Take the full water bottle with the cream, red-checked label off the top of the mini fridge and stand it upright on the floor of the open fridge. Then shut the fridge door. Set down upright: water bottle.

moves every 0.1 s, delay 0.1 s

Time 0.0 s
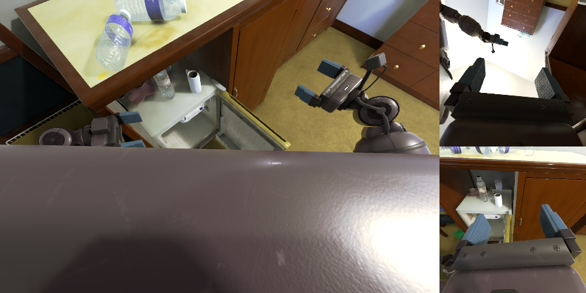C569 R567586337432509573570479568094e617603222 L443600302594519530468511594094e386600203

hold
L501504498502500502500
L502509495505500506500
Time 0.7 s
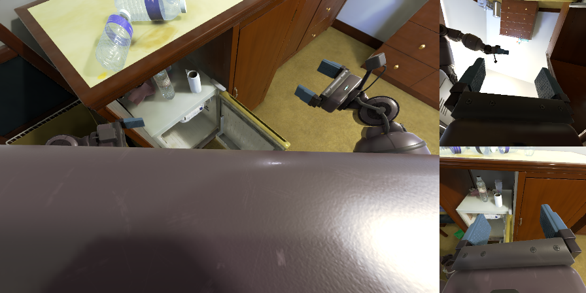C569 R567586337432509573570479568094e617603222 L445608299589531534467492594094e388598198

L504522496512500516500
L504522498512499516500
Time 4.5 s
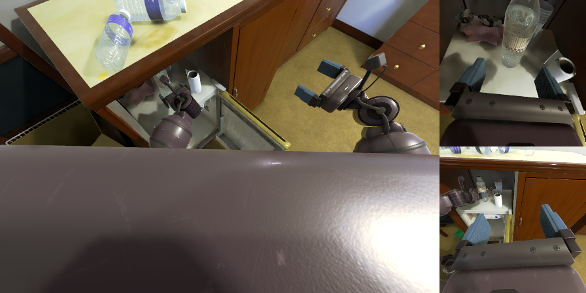C569 R567586337432509573570479568094e617603222 L447636370443537574579499561094e436618258

L499500501500500501500
hold
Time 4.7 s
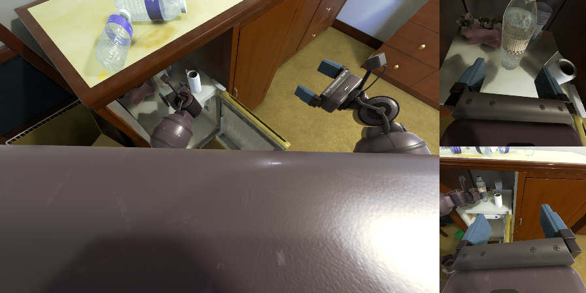C569 R567586337432509573570479568094e617603222 L447636370443536574579500561094e436618258

hold
L496499506
L489498516500499500500
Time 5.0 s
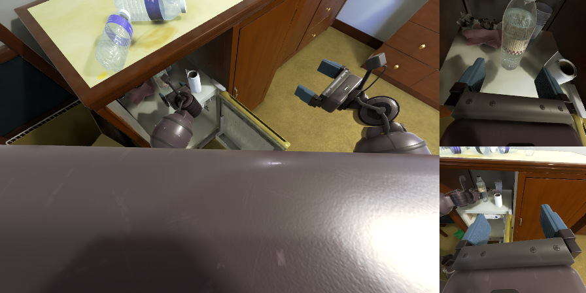C569 R567586337432509573570479568094e617603222 L446636370443536574579500561094e436618259

L482497525
L479498528
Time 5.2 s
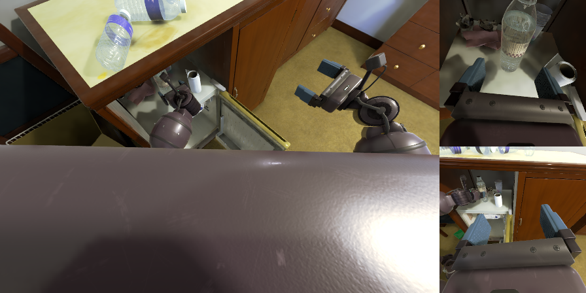C569 R567586337432509573570479568094e617603222 L444636375442536573578500562094e435617263

L479499527
L481499524
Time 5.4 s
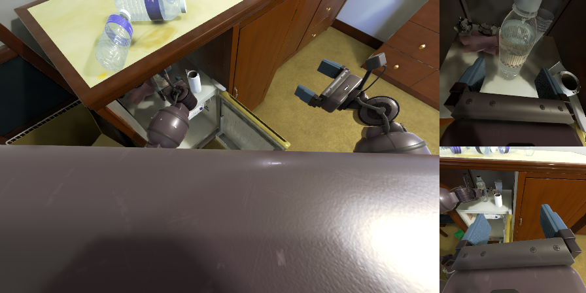C569 R567586337432509573570479568094e617603222 L440636379442536573578500562094e434616266

L484500521
L487499517500500500488
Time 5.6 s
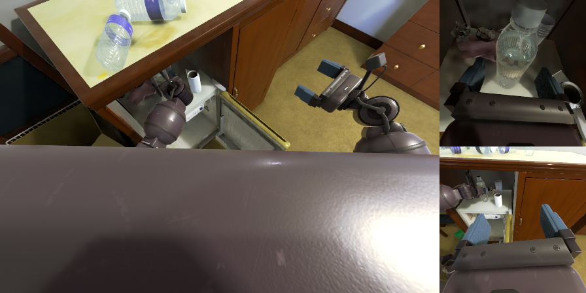C569 R567586337432509573570479568094e617603222 L436636384442536573578500562094e433614270

L489500513
L491500510
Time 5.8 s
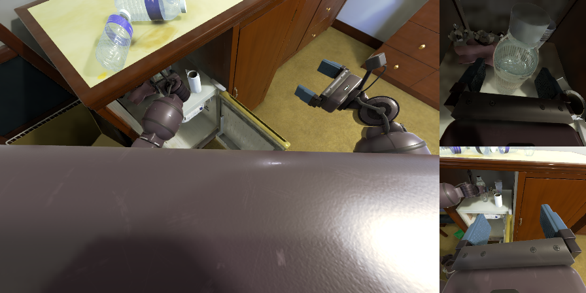C569 R567586337432509573570479568094e617603222 L433636388442536573578500562094e432613273

L495500507
hold
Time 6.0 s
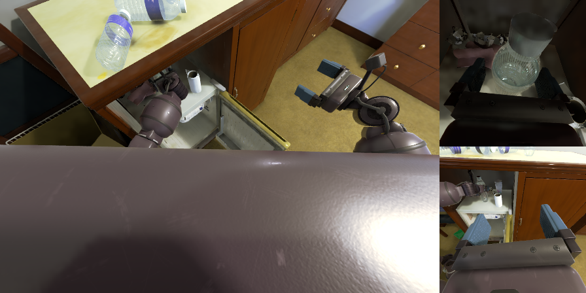C569 R567586337432509573570479568094e617603222 L431636391442536573578500562089e431612275

hold
L500500499500500500460
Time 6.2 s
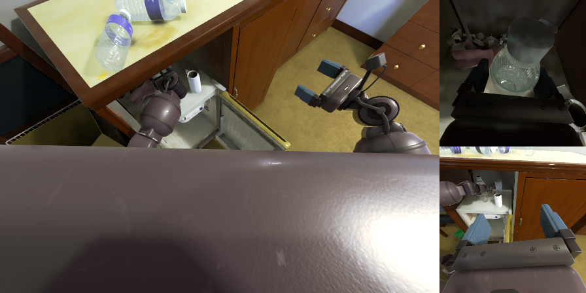C569 R567586337432509573570479568094e617603222 L431635391442536573578500562082e431612276

L500500499500500500460
L500500500500500500460
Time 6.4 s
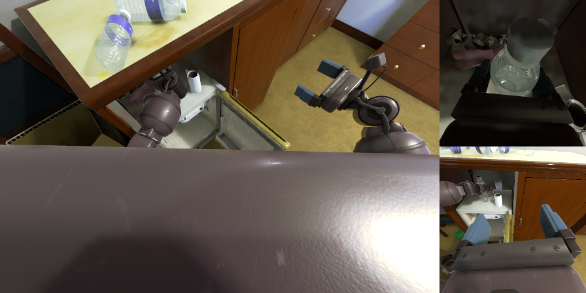C569 R567586337432509573570479568094e617603222 L431635391442536573578500562064e431612275

L500500500500500500490
L500501500500500500490
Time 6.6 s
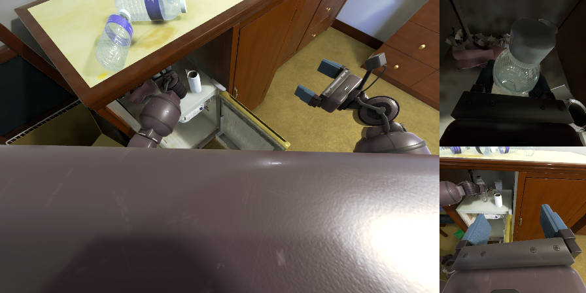C569 R567586337432509573570479568094e617603222 L431635391442536573578500562060e431612276

L500501500500500500490
L500501500500500500490
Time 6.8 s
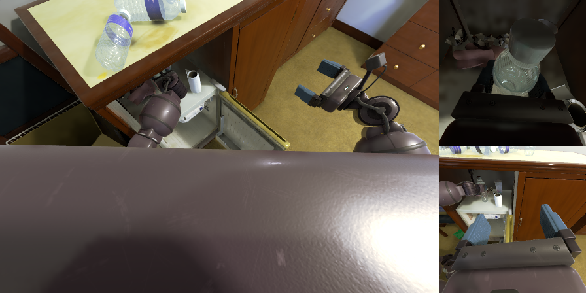C569 R567586337432509573570479568094e617603222 L431635391442536573578500562060e431612275

hold
hold
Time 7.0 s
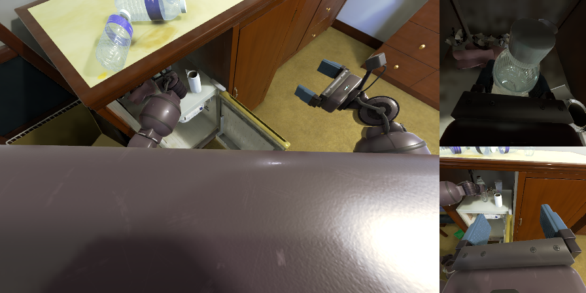C569 R567586337432509573570479568094e617603222 L431635391442536573578500562060e431612276

hold
hold
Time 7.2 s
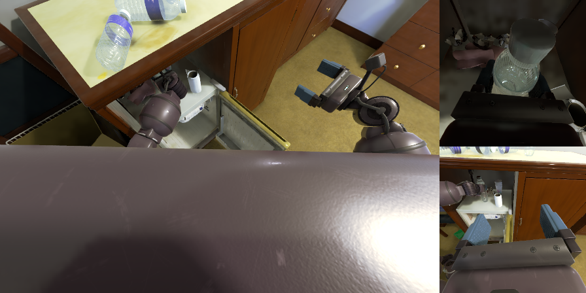C569 R567586337432509573570479568094e617603222 L431635391442536573578500562060e431612276

hold
L505493495
L512486489499501499500e499504491
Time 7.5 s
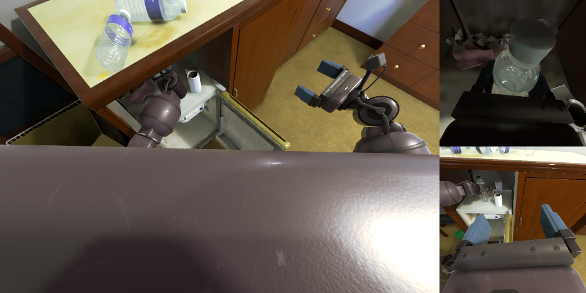C569 R567586337432509573570479568094e617603222 L431635391442536573578500562060e431612275

L524481481500502499500e502506485
L533484474501503500500
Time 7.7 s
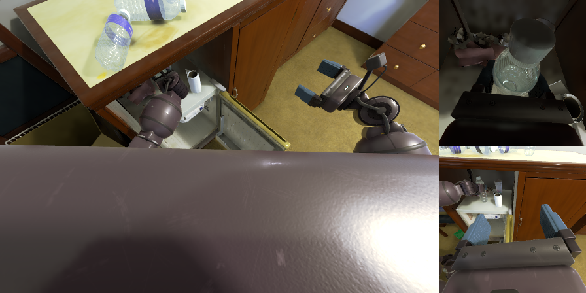C569 R567586337432509573570479568094e617603221 L434632388443537573579500561060e431613273

L542491469501505500500
L546495468500507500500
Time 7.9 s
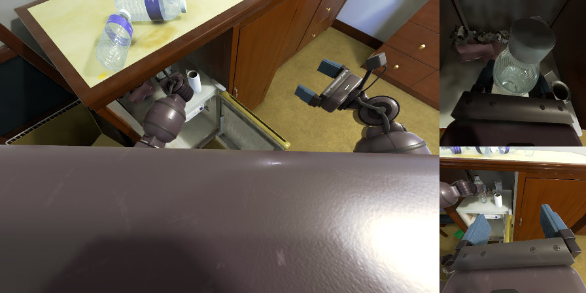C569 R567586337432509573570479568094e617603222 L442630382445537575580500559060e432615270

L550499469500509500500
L551503470501510501500
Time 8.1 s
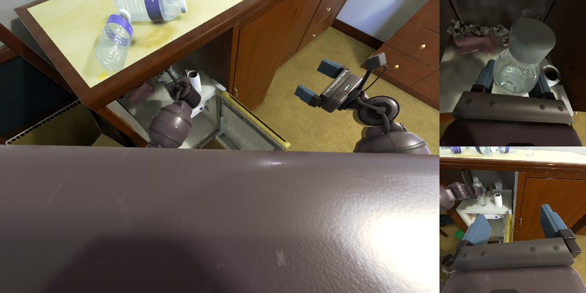C569 R567586337432509573570479568094e617603222 L451629375449537578584500555060e435617264

L551510473501512501500e508505479
L550516475500513500500e505504482
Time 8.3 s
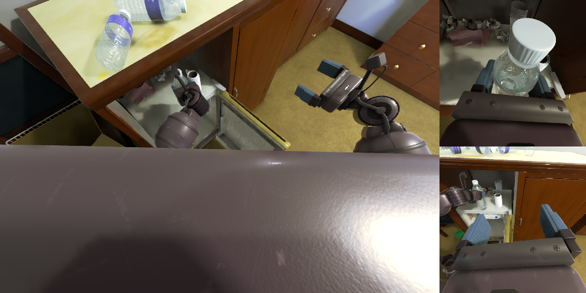C569 R567586337432509573570479568094e617603222 L464631368457537582589500546060e439619257

L547523478500515500500e502503485
L544532481500516500500e500503487
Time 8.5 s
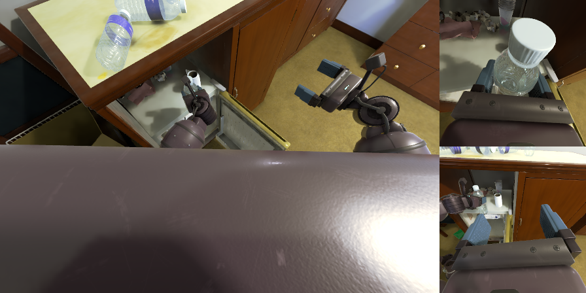C569 R567586337432509573570479568094e617603222 L472634364463537585592500540060e439619255

L537542486500518500500
L530548491500519500500
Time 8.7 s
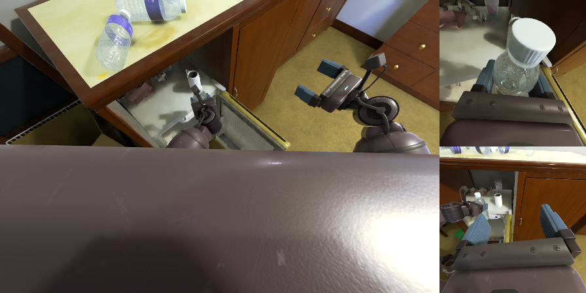C569 R567586337432509573570479568094e617603222 L481641360473537589596500529060e440620252

L520553496500520501500
L513555500500520501500
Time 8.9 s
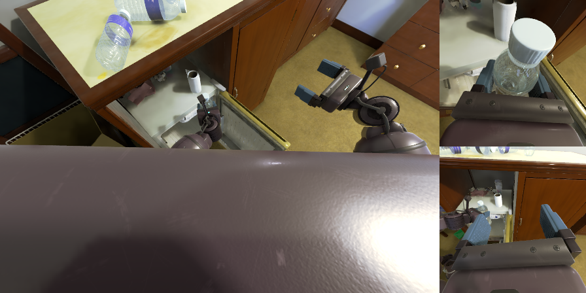C569 R567586337432509573570479568094e617603222 L487652359486536592599500516060e438620251

L505557504500519500500e486495519
L499556506500519500500
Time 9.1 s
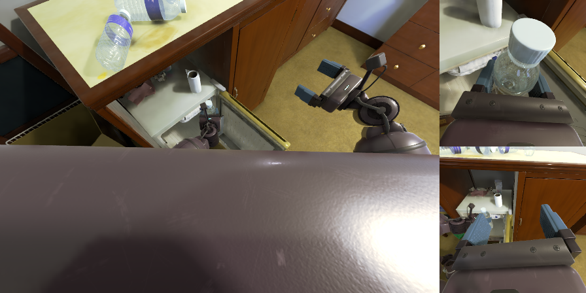C569 R567586337432509573570479568094e617603222 L489666359501536593600500499060e435619255

L494551506499518501500
L492545505499517501500
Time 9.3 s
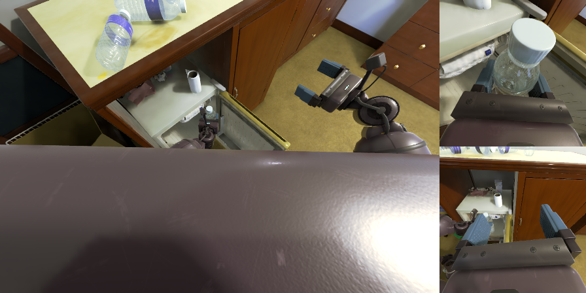C569 R567586337432509573570479568094e617603222 L488677360513536592599500486060e433617261

L492539504499517500500
L491535503499516500500
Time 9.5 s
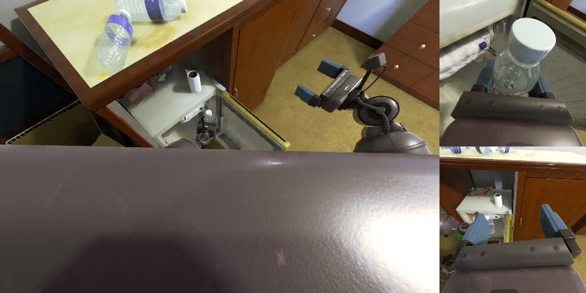C569 R567586337432509573570479568094e617603222 L487686361524536590597500474060e432615267

L491529502500515500500
L492521501500513501500
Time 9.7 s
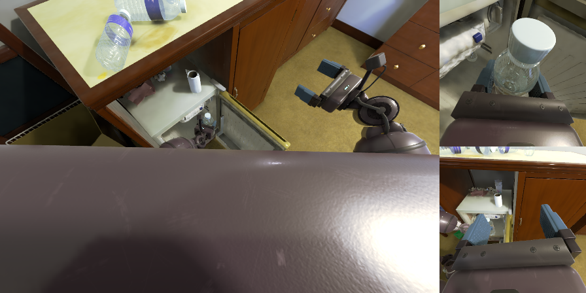C569 R567586337432509573570479568094e617603222 L486691361532536588594499466060e432614271

L494513500500511501500
L496506500
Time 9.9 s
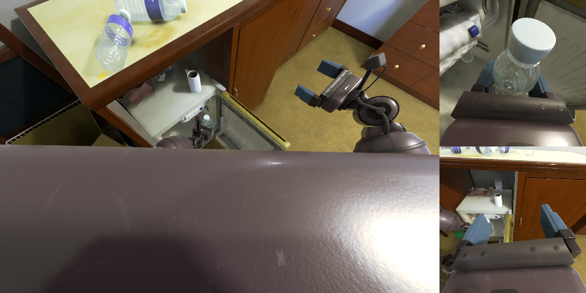C569 R567586337432509573570479568094e617603222 L484695361539537584591500458060e433611277

hold
hold
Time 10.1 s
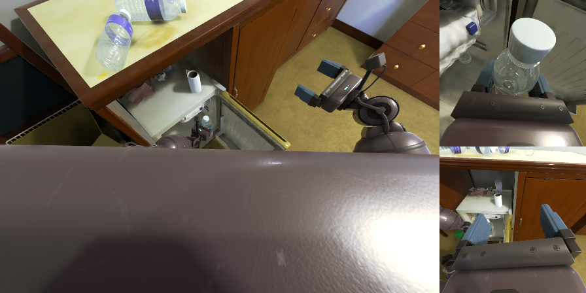C569 R567586337432509573570479568094e617603222 L483696361542537583589500455060e434610280

hold
R500504500 L500503498e499503501
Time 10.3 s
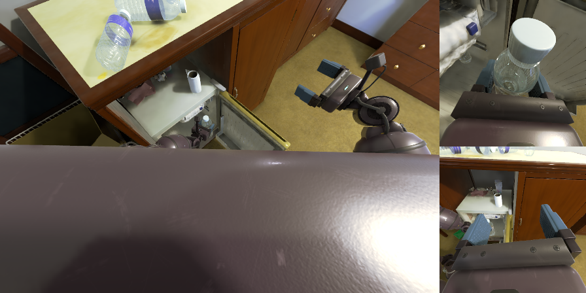C569 R567586337432509573570479568094e617603222 L483696361542537583589500455060e434610280

R500510500499500500500e505504500 L500510496499500500500e494509502
R500519500e508508500 L500519495e488518503
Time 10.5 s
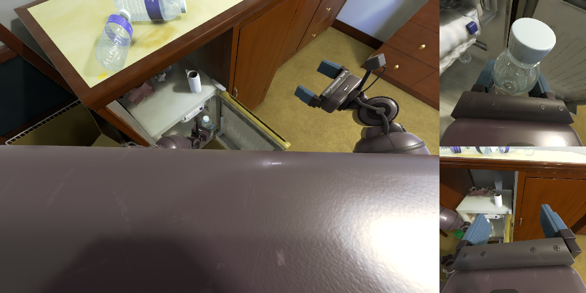C569 R567587336432509573570479568094e617603221 L484697359542537583589500455060e433610279

R500524500499500500500e509513500 L499526496499500500500e484526504
R500529500499500500500e506517499 L500530496499500500500e486530506
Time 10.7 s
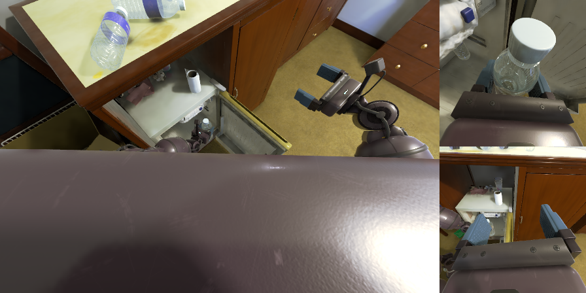C569 R567588333432510572570480569094e618600218 L483698356542538583589500455060e432609277

R500530500499500500500e504518499 L500530498e489529507
R500528500e503518499 L500527498500500499500e489528506
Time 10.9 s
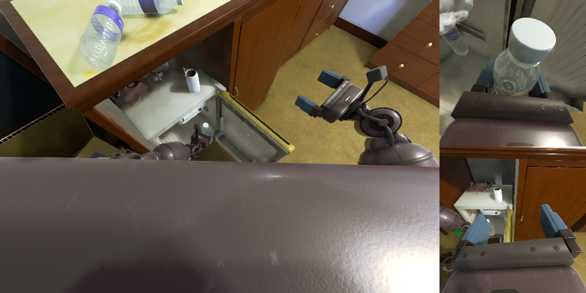C569 R566589327432511572570480569094e620599211 L483699348542539582589499455060e429611273

R500525499e503517499 L499524498e486528504
R500522499500500500500e503517500 L500522499500500500500e484528502
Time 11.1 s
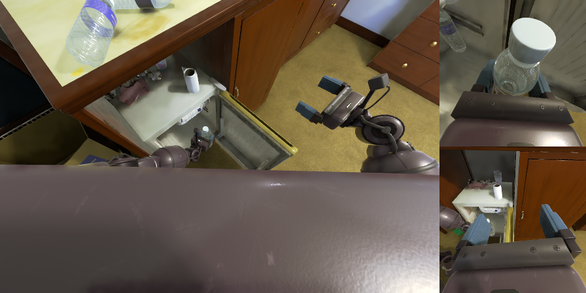C569 R566589324432511572570481569094e620597208 L483699344542539582589499455060e427610270

R500522499e503517500 L500521499e484529502
R500521500e502518500 L500520500500500500500e485529501
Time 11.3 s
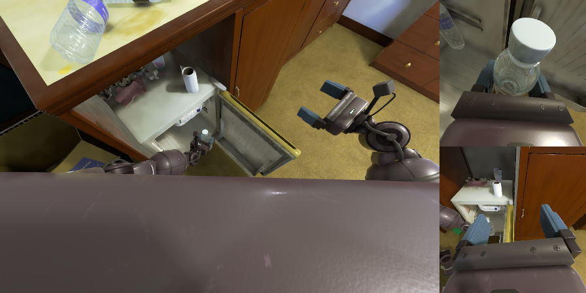C569 R566588317432512572570481569094e621595202 L483698338542539582589499455060e423612265

R500520500e502518500 L499519501e486528501
R500519500e501517500 L501518501e488527501
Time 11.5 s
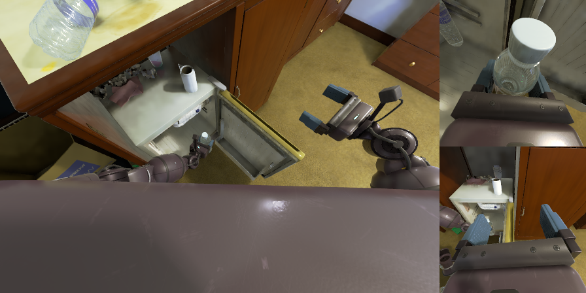C569 R566586313432512572570481569094e621592197 L483697334542540582589499455060e420612260

R500519500e501517500 L500518501e488526501
R500520500501500500500e500517499 L500518502e490526502
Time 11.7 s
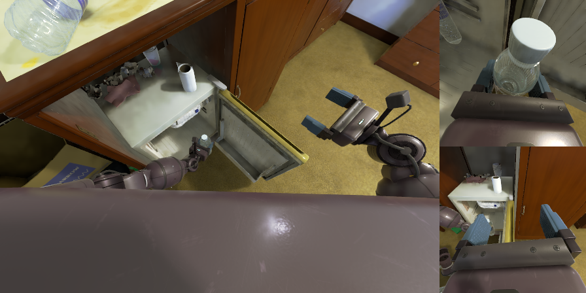C569 R566585310432511572570481569094e621590194 L483695331542540582589499455060e419611257

R500518499e500517499 L499517503501500500500e490525502
R500517500501500500500e499517499 L500515504e492525502
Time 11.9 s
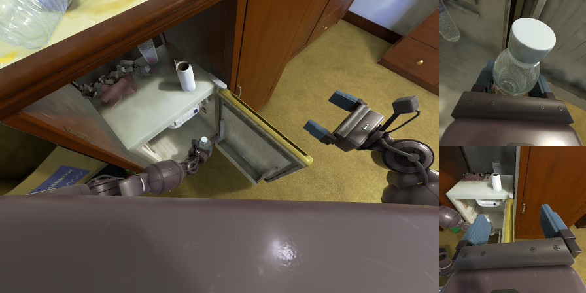C569 R566584306432511572570480569094e621588190 L482694327542539582589499455060e417610254

R499515500502500500500e499517500 L500513505502500500500e492524501
R500512501e501516501 L500510505e491523499
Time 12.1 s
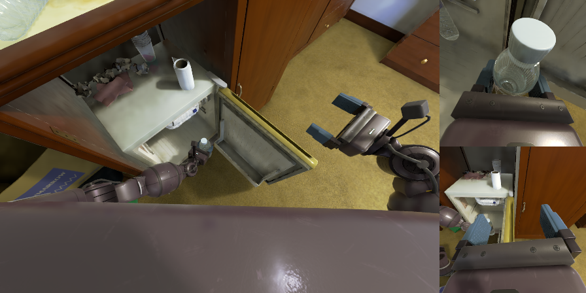C569 R566582302432511572570480569094e621586186 L482691325542539582589499455060e415610251

Re501511501 L501504506502500499500e492517499
R500500500501500500500 L500498506e496507501
